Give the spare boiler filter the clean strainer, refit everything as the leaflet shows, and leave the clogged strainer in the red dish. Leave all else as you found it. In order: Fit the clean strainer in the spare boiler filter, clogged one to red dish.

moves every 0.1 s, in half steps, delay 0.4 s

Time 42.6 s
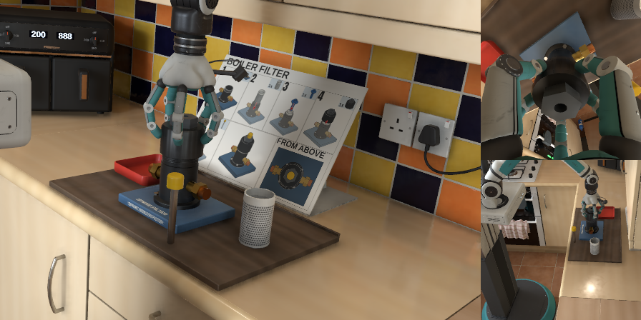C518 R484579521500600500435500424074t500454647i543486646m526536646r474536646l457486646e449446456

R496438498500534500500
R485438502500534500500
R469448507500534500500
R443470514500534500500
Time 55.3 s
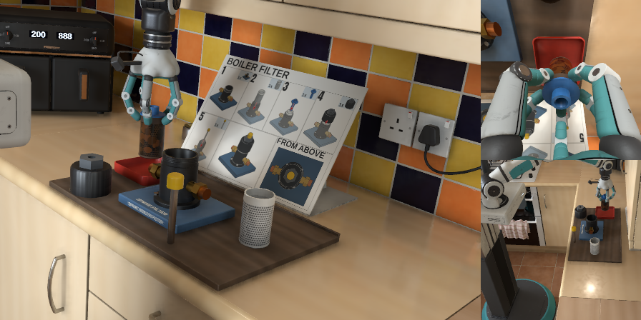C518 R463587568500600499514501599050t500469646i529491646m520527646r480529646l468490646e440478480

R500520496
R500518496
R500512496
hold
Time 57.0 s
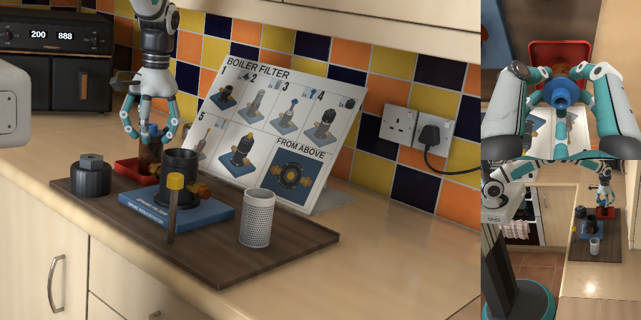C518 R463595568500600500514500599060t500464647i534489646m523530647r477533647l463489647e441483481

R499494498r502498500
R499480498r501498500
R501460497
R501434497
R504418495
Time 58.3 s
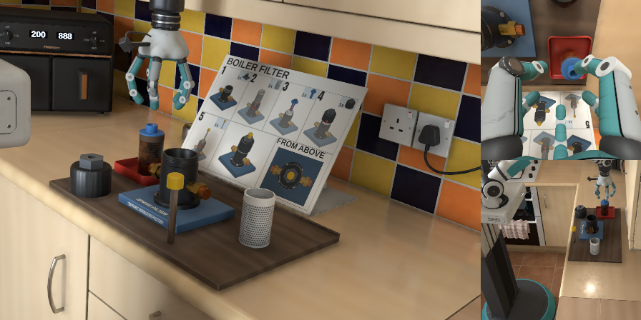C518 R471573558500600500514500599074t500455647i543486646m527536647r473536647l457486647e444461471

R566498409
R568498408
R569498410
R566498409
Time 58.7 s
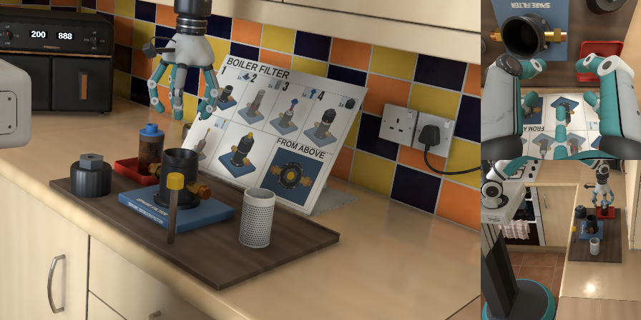C518 R486573540500600500514500599077t500453647i544486646m528538647r472538647l455486647e450452462

R566496409
R566498409
R569498410
R565502412499502498500
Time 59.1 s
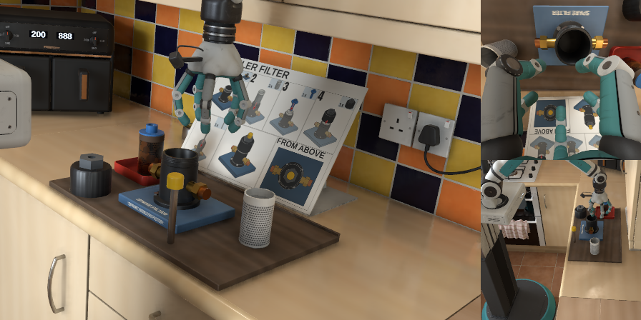C518 R500573521500600500514500599077t500453647i544486646m528538647r472538647l455486647e456447453

R553520427
R538540448
R518548472500500500500
R505540490
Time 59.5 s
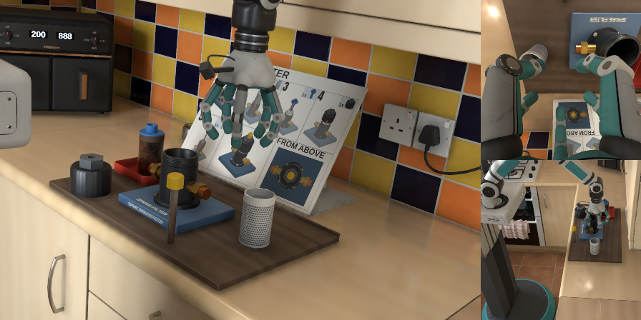C518 R515573502500600500514500599077t500453647i544486646m528538647r472538647l455486647e463444444

R500522496
hold
hold
hold
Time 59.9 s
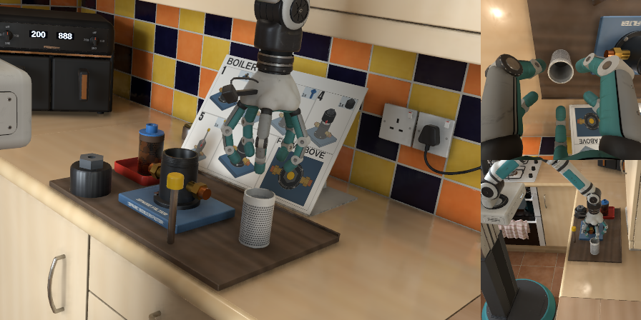C518 R522581493500600500515500599077t500453647i544486646m528538647r472538647l455486647e468448444

R500514500t500502500i499500500m498498500r501499500l502501500
R501530502
R501542502t500506499i493502499m495493498r504494499l507502499
R501544502t500502500i499500500m499498500r501499500l501500500
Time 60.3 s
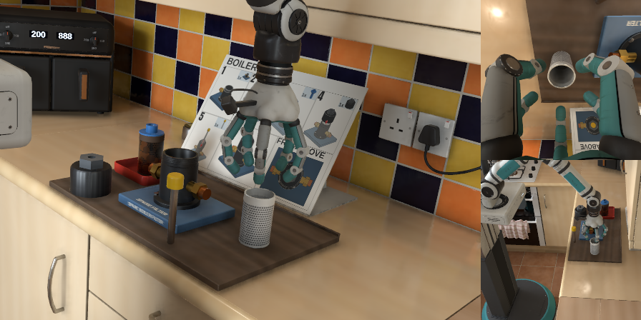C518 R522583493500600500515500599077t500453647i544486646m528538647r472538647l455486647e468448444

R499540498500500500500t500502500i499500500m499498500r501499500l502500500
R498530497i500500501m501502500l499500500
R500516496
hold
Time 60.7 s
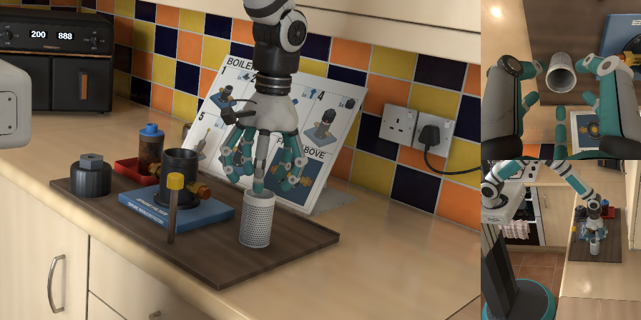C518 R522590494500600500515500599069t500457646i541487646m524534646r475535646l459487646e471453447

Rt500499500
R499498498t500502500i498501500m500499500r501499500l501500500
Rt500505500i495502500m498496500r503496500l504501500
Ri495502500
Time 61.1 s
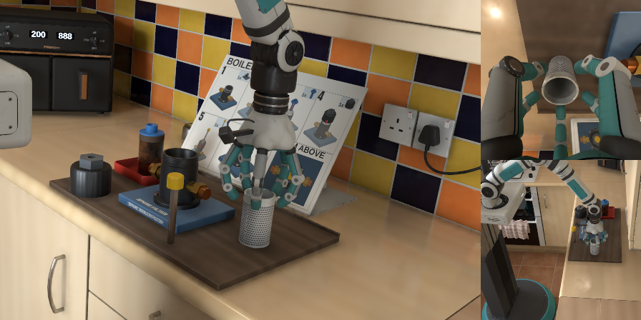C518 R522596494500600500515500599069t500458647i541487647m525535646r475535646l459487646e472456448

Rt500505500i495502500m498497500r503496500l504501500
Rt500505500i494502500m497497500r503496500l504501500
Rt500505500i494502500m497497500r503496500l504501500
Rt500505500i494502499m498497500r503496500l504501500
Rt500501500i494502499m498497500r501499500l504501500
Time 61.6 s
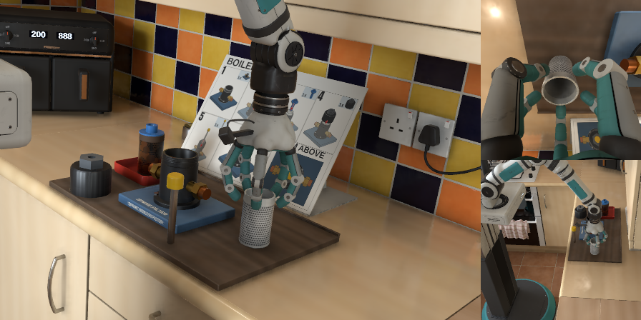C518 R522596494500600500515500599062t500462647i537488647m523532646r477532646l462488646e472456448

Ri499500500m498497501r500501500l504501501
Rm498497500l499500500
Rt500502499i498500499m500499500r501498499l501501499
Rt500507497i490503496m496494497r505492497l508503496
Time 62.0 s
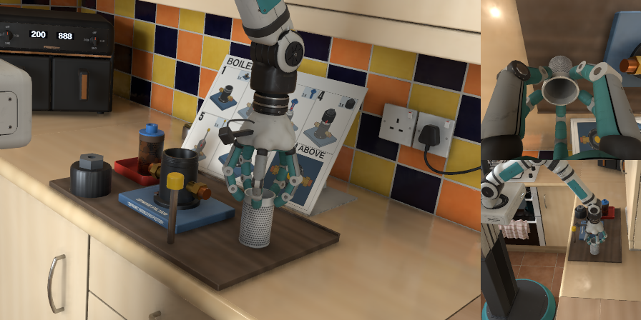C518 R522596494500600500515500599053t500467647i531490647m521528646r479529647l466489646e472456448

Rt500512496i484505493m492489494r510486494l516505494
Rt500514495i480506491m489485492r512483492l520506492
Rl519506493
hold
hold
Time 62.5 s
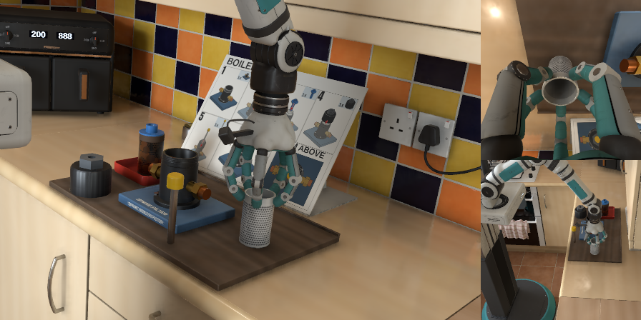C518 R522596494500600500515500599051t500468646i530491646m519527646r480528646l467489646e472456448

R500480496
R500458496
R501432497
R499414498
R499402498
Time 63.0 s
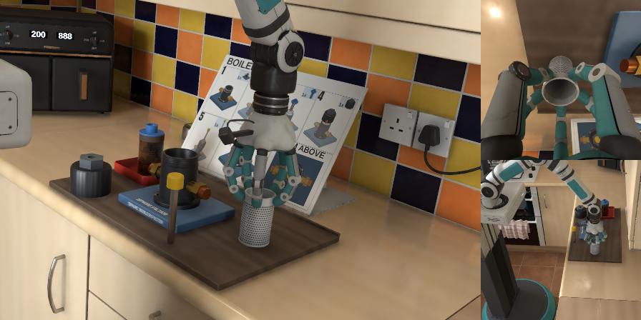C518 R522595494500600500515500599050t500468646i529491646m519526646r480528646l468490646e472455448

R497398499
R487402506
R471410518
R445434537
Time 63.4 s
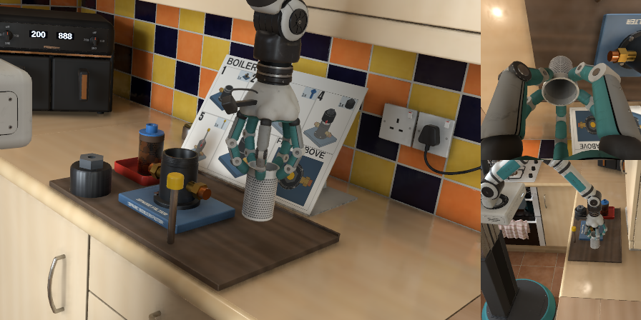C518 R522578494500600500515500599050t500468646i529491646m519526646r480528646l468490646e466446443

R424458552
R412480560
R412492562
R411498561
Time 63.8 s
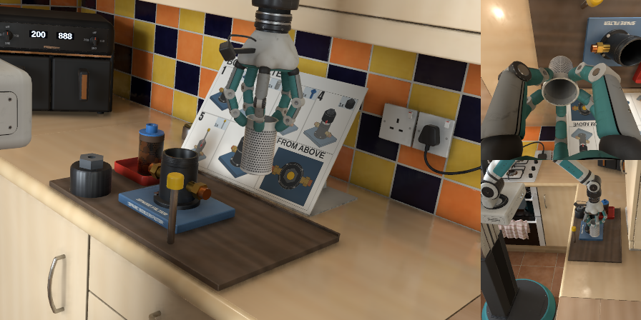C518 R516560498500600500515500599050t500468646i529491646m519526646r480528646l468490646e458437439

R411500558
R425504549
R442512539
R466522521
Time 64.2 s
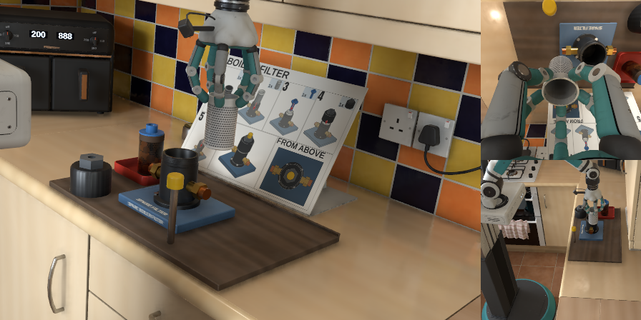C518 R497557512500600500515500599050t500468646i529491646m519526646r480528646l468490646e449436443

R487528506
R498520497i482506492r510483492
hold
R501498497
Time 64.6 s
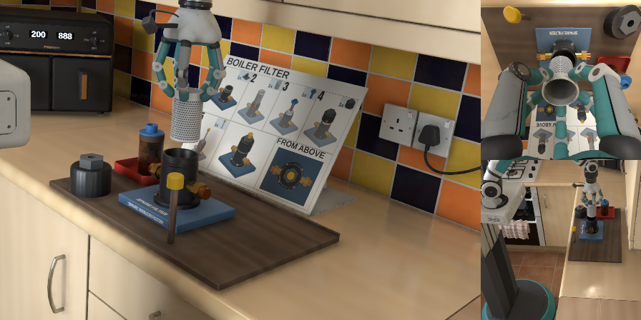C518 R484560521500600499515500599050t500468646i529491646m519526646r480528646l468490646e445438448

hold
hold
R500504496
R501510494
R501516494
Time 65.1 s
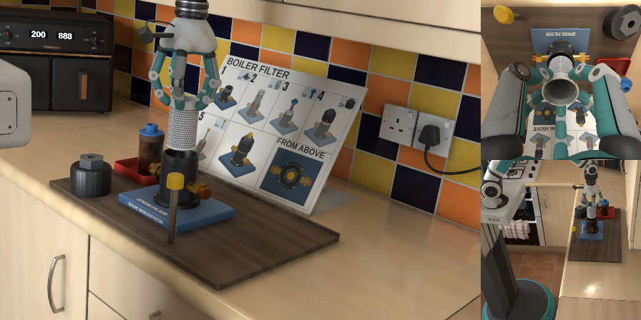C518 R484563521500600500515500599050t500468646i529491646m519526646r480528646l468489646e446439449

R500518496
R498522497
R498526497
R500534496
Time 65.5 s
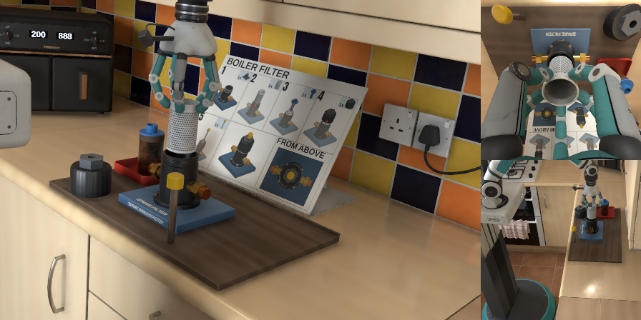C518 R484566521500600500515500599050t500468646i529491646m519526646r480528646l468489646e446440450

R500542496
R498546497
R498546497
R498540497
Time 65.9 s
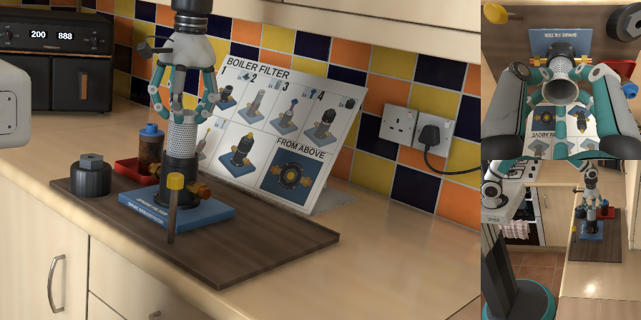C518 R484572521500600500515500599050t500468646i529491646m519526646r480528646l468489646e447442453

R500532496
R501522497
R501516497t500509496i486504494m492489495r509488494l514505494
R501508497t500503499i495501499m497496499r503496499l505502499
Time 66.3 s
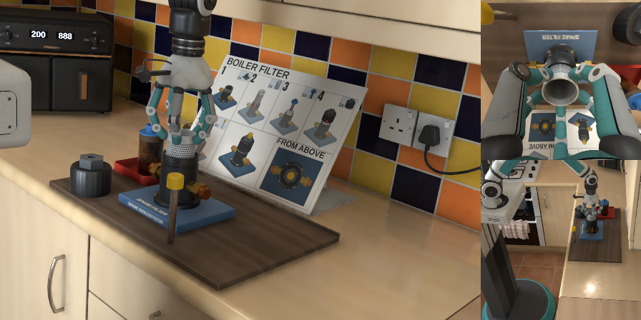C518 R484582521500600500515500599050t500468646i529491646m519526646r480528646l468489646e450447457

Rt500499500i501500500m500501500r499500500l499500500
Rr499500500
Rt500499500m500501500r499500500
Ri501500500m500501500r500501500l499500500
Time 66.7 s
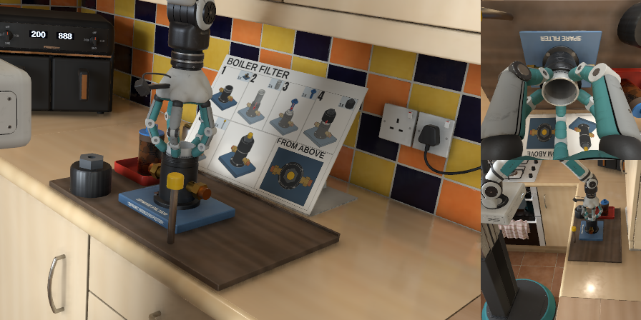C518 R484586521500600500515500599050t500468646i530491646m519526646r480528646l468489646e451449459

Rt500497500i503499500m502502500r498502500l497499500
Rt500492500i508497500m505506500r496506500l493498500
Rt500491500i512496500m506507500r495507500l492497500
Rt500494500m504505500r497504500l495499500
Ri504498500r499501500
hold
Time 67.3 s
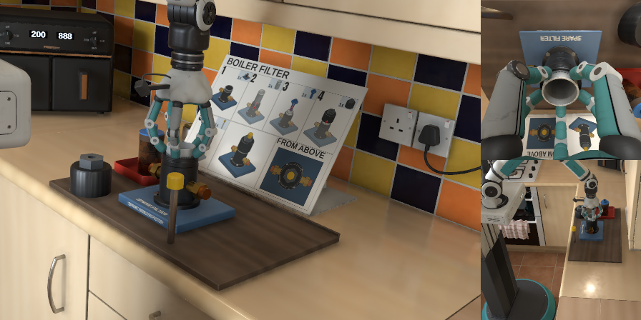C518 R484586521500600500515500599056t500465647i532490646m521529646r478531647l465488647e451449459

Ri498500500
hold
hold
R499480498
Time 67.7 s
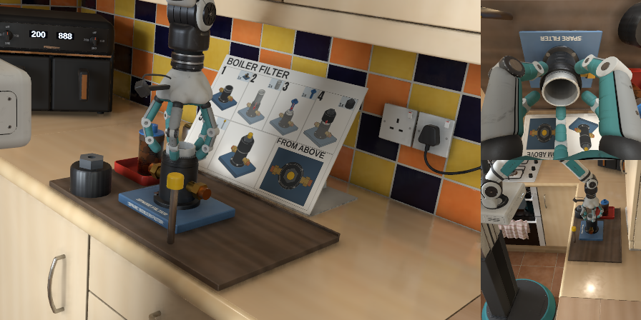C518 R484586521500600500515500599070t500457647i541486647m525535646r474535647l459487647e451449459

R499462498
R499444498
R498438504t500502500i499501500m499499500r501498500l502500500
R485452536t500505500i495502500m497497500r503496500l505501500
R470476568t500505500r503496500
R461492588t500505500i495501500m498497500r503496500l505502500
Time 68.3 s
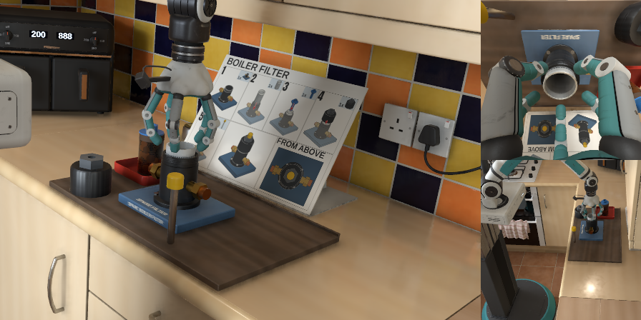C518 R484580521500600500515500599070t500457647i541487647m526535646r474535647l459487647e449446456

R460496594t500504500i496501500m498496500r503496500l505502500
R460498594m498496500
R460498591t500502499i497501499m498498499r502497499l503501499
R460496591t500507498i491503497m495493498r506493497l509503497
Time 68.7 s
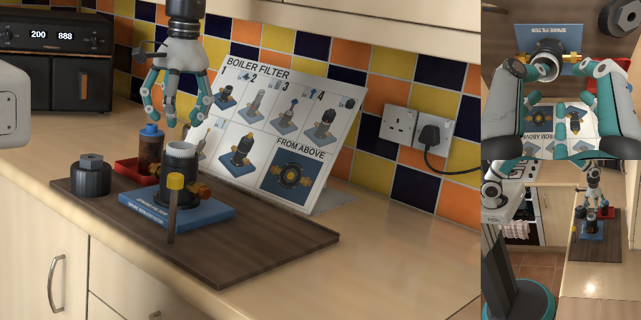C518 R478573534500600500515500599061t500462647i536488646m523532646r477531647l463488647e446448460

R460498591t500500501i499500500m499499500r501500500l500500501
R464508582t500498501i502500501m500500501r499502501l498499501
R469518564503500501500i504499502
R482526535
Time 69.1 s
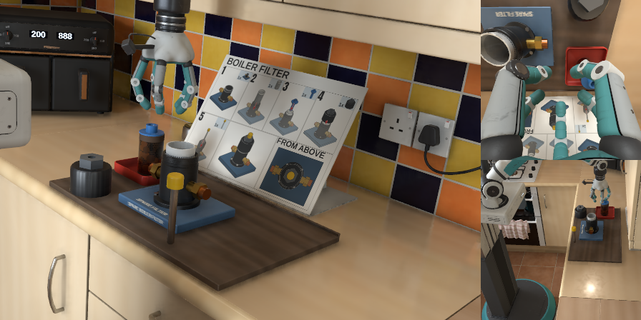C518 R470573554500600499515501599051t500467646i532490646m520528645r480527646l469490646e442459470

R495528510
R501518497
R501506494
hold
